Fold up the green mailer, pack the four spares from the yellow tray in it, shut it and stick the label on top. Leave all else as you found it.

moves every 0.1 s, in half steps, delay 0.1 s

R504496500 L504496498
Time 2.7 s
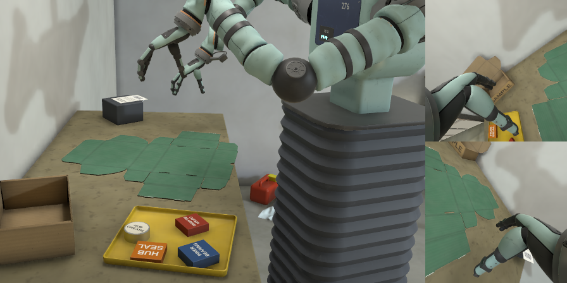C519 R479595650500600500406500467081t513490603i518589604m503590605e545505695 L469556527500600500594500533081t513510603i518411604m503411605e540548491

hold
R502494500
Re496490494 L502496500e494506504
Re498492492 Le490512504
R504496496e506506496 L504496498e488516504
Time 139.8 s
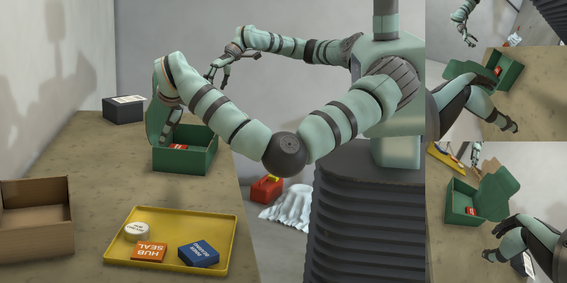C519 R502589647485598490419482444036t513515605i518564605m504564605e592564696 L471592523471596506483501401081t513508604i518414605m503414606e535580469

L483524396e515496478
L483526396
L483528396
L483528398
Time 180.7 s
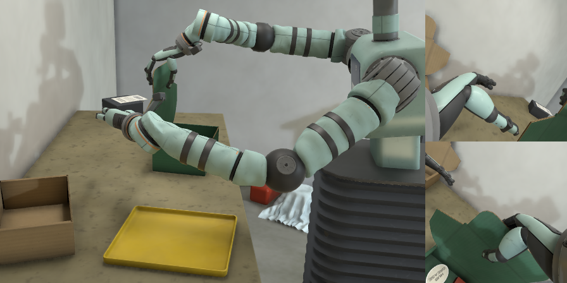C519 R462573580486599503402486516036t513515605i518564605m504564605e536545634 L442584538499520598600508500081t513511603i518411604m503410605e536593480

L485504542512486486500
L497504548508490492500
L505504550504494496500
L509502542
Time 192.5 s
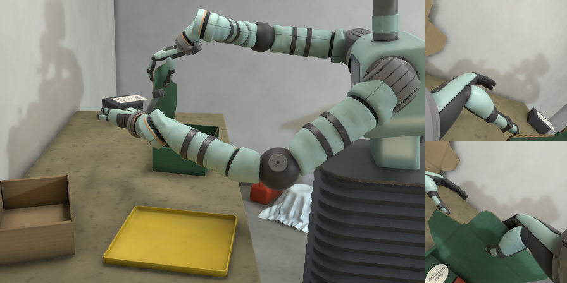C519 R462573580486599503402486517013t513526605i518552605m504552605e536545634 L440586552492514599600500508081t513511603i518411604m503410605e535594485

Rt500505500i500494500m500495500
Rt500505500i500494500m500495500
Rt500506500i500494500m500495500
R502498502t500502499i499497499m500499500
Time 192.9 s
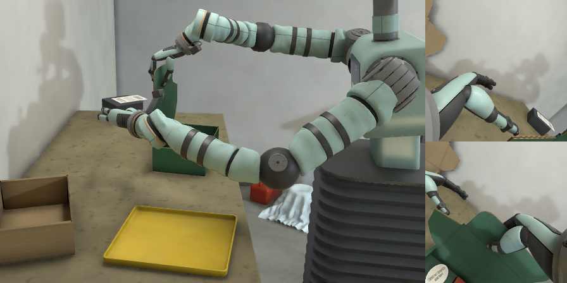C519 R462572580486599503402486517002t513532605i518546606m504546605e536545634 L440586552492514599600500508081t513511603i518411604m503410605e535594485

R502500502t501512495i499491496m500497498
R504502502t503523489i498486493m500494496
R504506502t504531483i498483490m500492495
R504510502t504530484
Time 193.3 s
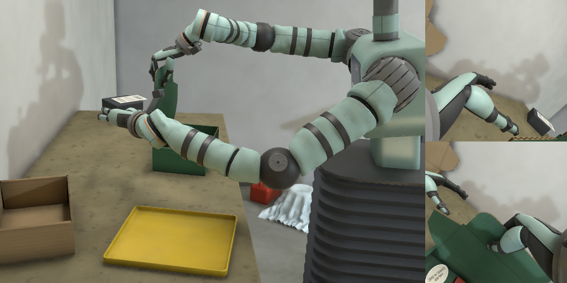C519 R462573580486599503402486517000t513532605i519542605m504544604e536545634 L440586552492514599600500508081t513511603i518411604m503410605e535594485

R502510502
Rt504527486
R500510504i498481490
hold
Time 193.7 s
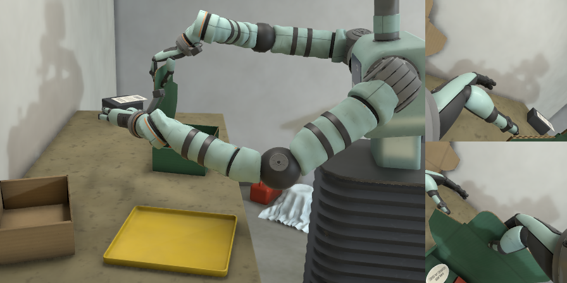C519 R462573580486599503403486517000t512535604i518544605m503545604e536545634 L441586552492514599600500508081t513511603i518411604m503410605e535594485

hold
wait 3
L510498500t500493501i500505501m500502500
L520496497t500490501i500509501m500505500
L530496497500504500500i500508501m500505500
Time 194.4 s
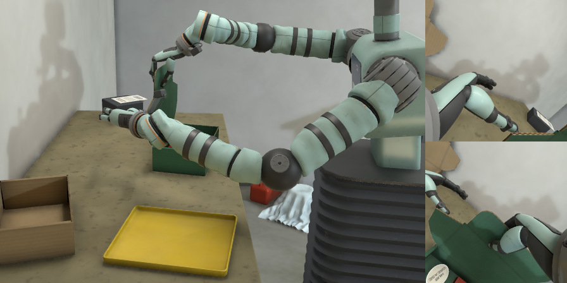C519 R462573580486599503403486517000t512535604i517544605m503545604e536545634 L442586552492514599600500508081t513507604i518414605m503411605e536595485

L536498501500508500500t500494500i500506500m500505500
L538498503500510500500t500494500i500506500m500505500
L540496509500510500500t499494500i500506500m500505500
L540496515500510500500t499494500i500506500m500505500
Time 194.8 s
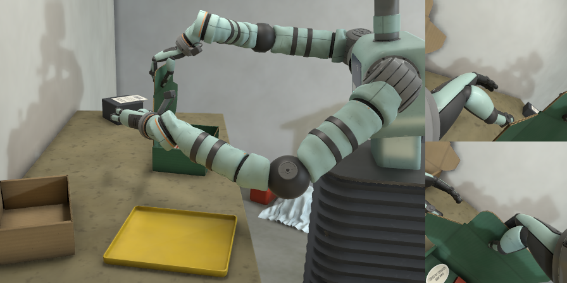C519 R462573580486599503403486517000t512535604i517544605m503545604e536545634 L449586551498514599600500502062t513496604i518424605m503418605e539597480

L541498521500512500500t500494500i500506500m500505500
L537498527500512500500t500496500i500506500m500505500
L535496531500512500500t500497500i500505500m500505500
L531498535500512500500t500497500i500505500m500505500
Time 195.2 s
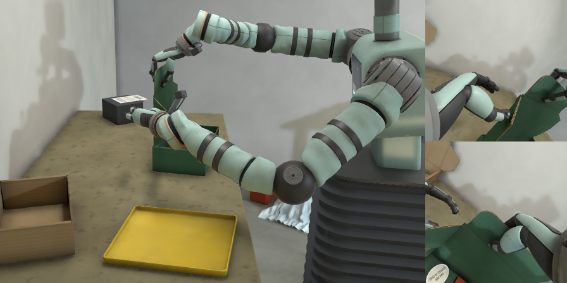C519 R462573580486599503403486517000t512535604i517544605m503545604e536545634 L458586555506514599600500494046t513486604i518431605m504424605e542598478

L525498539500510500500t500498500i500505500m500505500
L519496541500510500500t500499500i500505500m500505500
L515496542500510500500t500499501i500505500m500505500
L509498538500506500500t500499501i500505500m500505500
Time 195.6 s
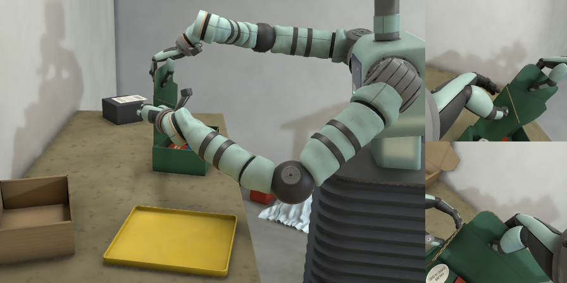C519 R462573580486599503403486517000t512535604i517544605m503545604e536545634 L463586563514513598599500486035t512481604i518437605m504430605e541599480

L505498534500504500500t500498500i501500500m500505500
L501498532t500497500m500505500
L499498530t500502500m500505500
L495498526i499500500m500505500
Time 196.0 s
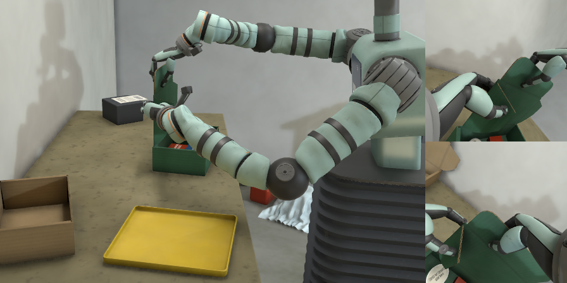C519 R462573580486599503403486517000t512535604i517544605m503545604e536545634 L464586570517513598599500483029t512479604i518437605m504437605e539599485

L493498522i499500500m500505500
L493498520t501501500m500505500
L495496518m500505500
L494498514t501500500m500505500
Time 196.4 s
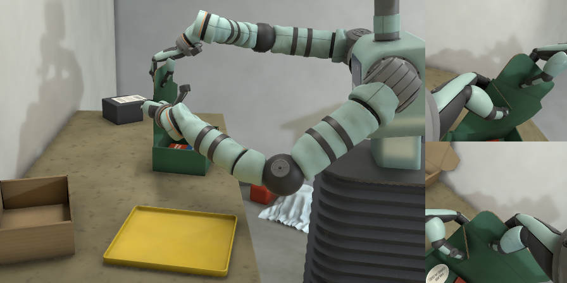C519 R462573580486599503403486517000t512535604i517544605m503545604e536545634 L462586574517513598599500483030t512482604i518437605m504443605e538599487

R502508504 L494498510t501500500m500505500
L496498508m500505500
Rt503526487 Lm500505500
L500498506m500505500
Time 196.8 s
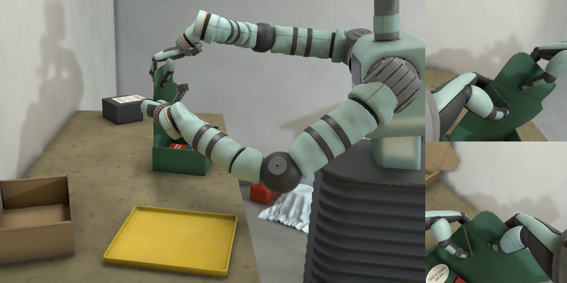C519 R462573580486599503403486517000t512535604i517544605m503545604e536545634 L461586575517513598599500483028t512484604i518437605m504449605e537598489

L500498508m500505500
L500498508m500505500
L500498508m500505500
Lt501494499i500503500m500501499
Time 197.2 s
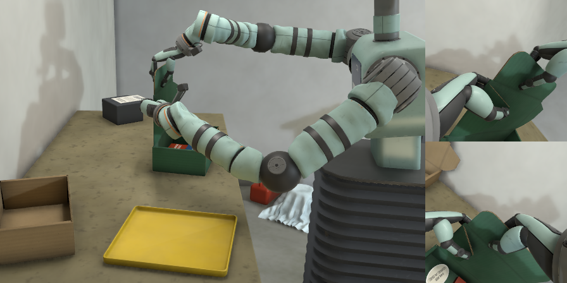C519 R462573580486599503403486517000t512535604i517544605m503545604e536545634 L461586576517513598599500483025t512484604i518437605m504455606e536598490

Lt501483496i500510498m500503497
Lt502474492i500516496m500506495
Lt502477493i500514496m500508496
Lt502482494i500510497m501511495
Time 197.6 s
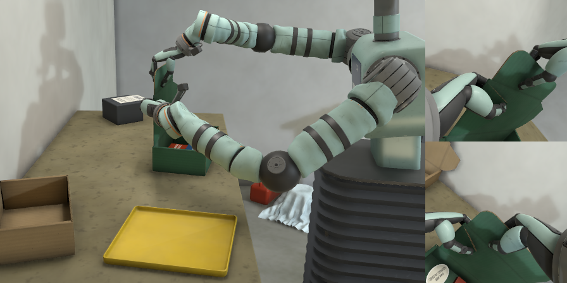C519 R462573580486599503403486517000t512535604i517544605m503545604e536545634 L461586576517513598599500483008t513473602i518449603m503455604e536598490

Li500506499m501513495
Lt502481493i500505499m500515493
Lt501480492m498516493
Lt502478492i499505498
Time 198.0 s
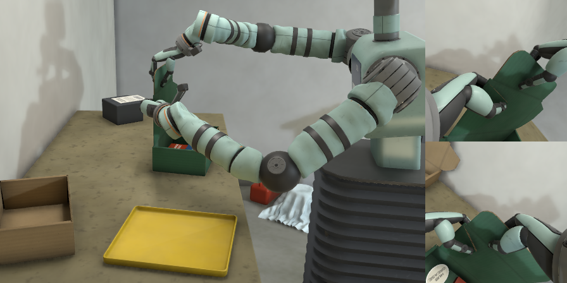C519 R462573580486599503403486517000t512535604i517544605m503545604e536545634 L461586576517513598599500483005t513473603i518455602m504456606e536598490

Lt502477491i499505498m500516492
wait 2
L504496502t501488497i500503499m500509496
L506496500500500500500t500501500i501500500m499500500
L506496494i500499500m500499500
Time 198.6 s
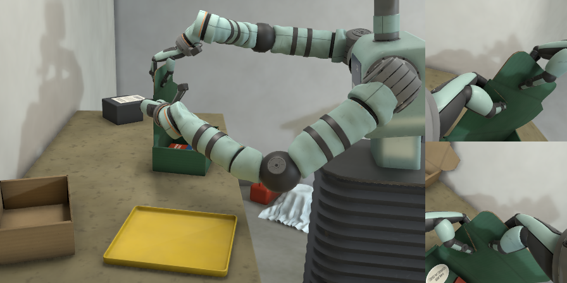C519 R462573580486599503403486517000t512535604i517544605m503545604e536545634 L461586576517513598599500483005t513473604i517455602m504456607e536598490

L506496488t500502499i500499499
L503498478t500502500i500499500m501500499
L501498470t500502499i500499499m501500498
L499498462t500507500i500490501m501492497
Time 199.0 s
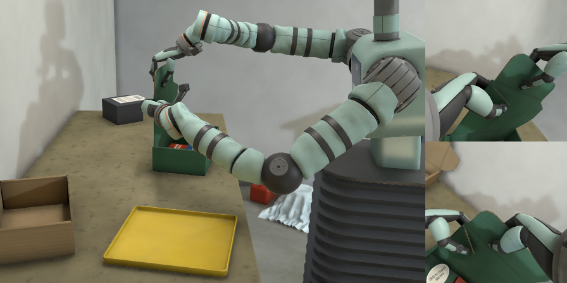C519 R462573580486599503403486517000t512535604i517544605m503545604e536545634 L462586573517513598599500483013t512477604i517451603m504451608e537599488

L499496454t501512500i500482501m500485497
L496496446t501512501i500482502m500485497
L494494442t500506501i500492502m499491499
L492490434t500499501i500501501m499498500
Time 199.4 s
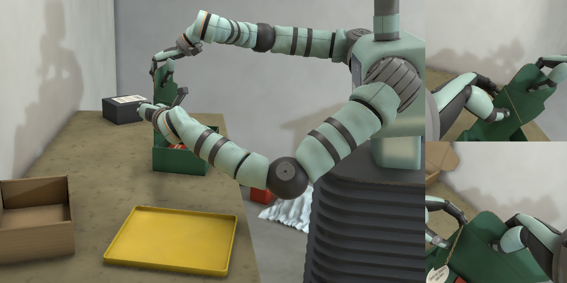C519 R462573580486599503403486517000t512535604i517544605m503545604e536545634 L461586563516513598599500483039t513487604i518434604m504437605e540599482

L492488432t500496500i500505500
L494486440t500496500m500502501
L497484452
L499484458m500501500
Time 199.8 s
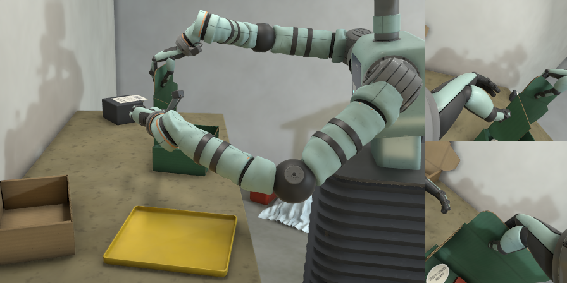C519 R462573580486599503403486517000t512535604i517544605m503545604e536545634 L459584548516513598599500483038t513486605i517436605m503435605e542597476

L499486460
Rt503525487i499480489 L499492478
L500494494
hold
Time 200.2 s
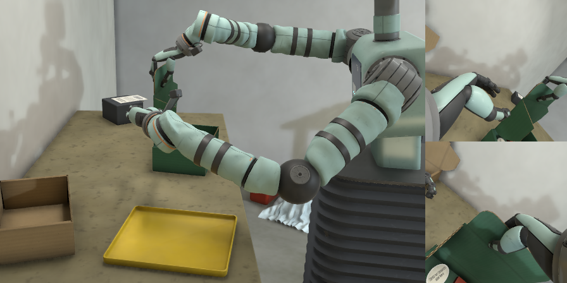C519 R462573580486599503403486517000t512535604i517544605m503545604e536545634 L459582540517513598599500483037t513486605i517436605m503437605e542595472

L502498504
R502498502
hold
hold
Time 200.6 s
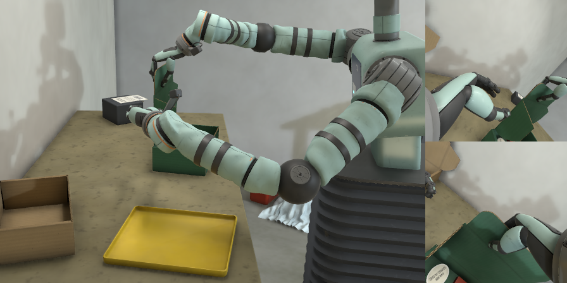C519 R462573580486599503402486517000t512535604i517544605m503545604e536545634 L459582540517513598599500483037t513486605i517436605m503437605e543595472

hold
hold
R504496502
hold
hold
